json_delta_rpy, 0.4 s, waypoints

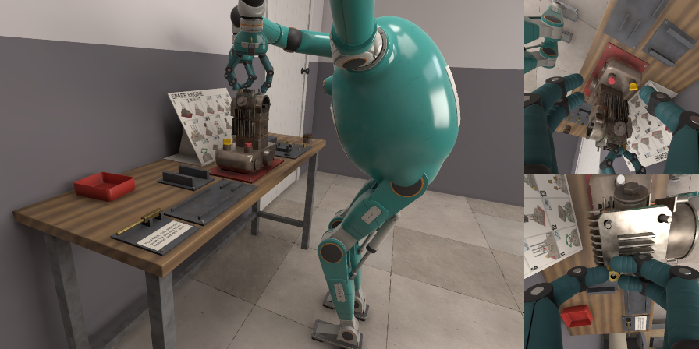R 467 125 975, 0 0 -100, -100 5 0, 4, tips 0 -11 129, 12 7 129, -12 13 130. L 327 326 1002, 11 -24 -97, 91 42 0, 63, tips 0 41 145, 12 -39 147, -12 -39 147. Base. Camera -89 1158 1063, 38 -86 -33, -91 -42 4

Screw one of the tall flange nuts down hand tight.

{"right": {"position": {"x": -5.2, "y": 1.5, "z": 0.1}, "rotation": {"roll": 0.0, "pitch": -0.1, "yaw": -55.7}, "grip": 0.00, "thumb": {"thumb_x": 0.0, "thumb_y": 5.3, "thumb_z": -3.1}, "index": {"index_x": 0.0, "index_y": -1.6, "index_z": -0.1}, "middle": {"middle_x": 0.0, "middle_y": -4.6, "middle_z": -1.6}}, "left": {"position": {"x": -0.4, "y": -0.6, "z": 0.1}, "rotation": {"roll": -0.1, "pitch": -0.2, "yaw": -0.1}, "thumb": {"thumb_x": 0.0, "thumb_y": 0.1, "thumb_z": 0.0}, "index": {"index_x": 0.0, "index_y": -0.6, "index_z": 0.0}, "middle": {"middle_x": 0.0, "middle_y": -0.2, "middle_z": 0.0}}, "base": {"forward": 0.1, "left": 0.0, "turn_left": 0.0}}
